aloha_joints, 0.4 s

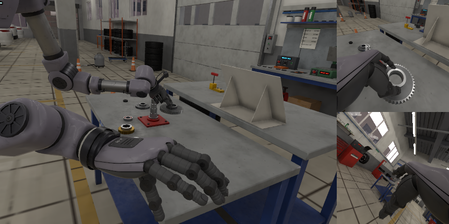R joints -8 2 120 145 36 -149, 536 -240 259, 66 -27 -70, 68 -19 71, 96, tips 15 -12 123, 26 105 124, 5 106 125, -16 106 122, -40 102 103. L joints 2 22 88 -19 -65 120, 505 517 156, 61 0 -79, 11 -99 8, 32, tips 12 -13 124, 23 -76 126, 5 -45 63, -12 -43 56, -28 -40 50. Torso joints 593. Base. Camera 501 -492 484, 0 94 -34, 100 3 7
[0.028, 0.379, 1.543, -0.339, -1.132, 2.086, 0.33, 0.012, -0.013, 0.124, 0.023, -0.076, 0.126, 0.005, -0.045, 0.063, -0.012, -0.043, 0.056, -0.028, -0.040, 0.050, -0.139, 0.034, 2.092, 2.539, 0.629, -2.607, 1.00, 0.015, -0.012, 0.123, 0.026, 0.105, 0.124, 0.005, 0.106, 0.125, -0.016, 0.106, 0.122, -0.040, 0.102, 0.103, 0.593, 0.000, 0.000, 0.000]

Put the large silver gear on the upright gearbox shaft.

[-0.158, 0.701, 1.734, -0.093, -1.221, 2.246, 0.17, 0.021, -0.049, 0.115, 0.020, -0.042, 0.114, 0.005, -0.045, 0.063, -0.012, -0.043, 0.056, -0.027, -0.040, 0.050, -0.139, 0.028, 2.090, 2.532, 0.626, -2.607, 1.00, 0.015, -0.012, 0.123, 0.026, 0.105, 0.124, 0.005, 0.106, 0.125, -0.016, 0.106, 0.122, -0.040, 0.102, 0.103, 0.594, 0.000, 0.000, 0.000]
